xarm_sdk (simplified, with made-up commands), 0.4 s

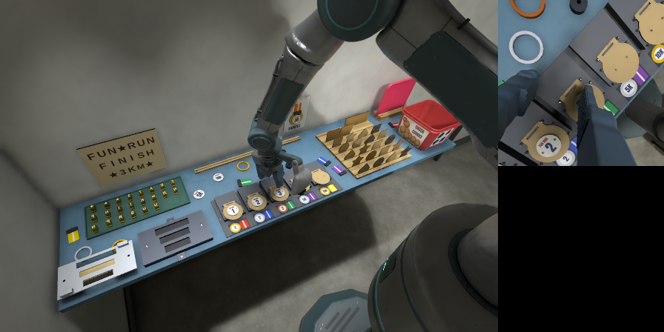R 547 -9 53, -6 -26 -96, -98 -17 11, 53. Base. Camera 195 440 733, 51 -46 -73, -67 -74 0
arm.set_servo_cartesian([547.4, -8.6, 53.4, 173.5, -14.1, -78.7])
arm.set_gripper_position(500)
base.move(0.0, 0.0, 0.0)

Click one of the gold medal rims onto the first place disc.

arm.set_servo_cartesian([662.4, -17.5, 51.8, 175.3, -14.2, -40.2])
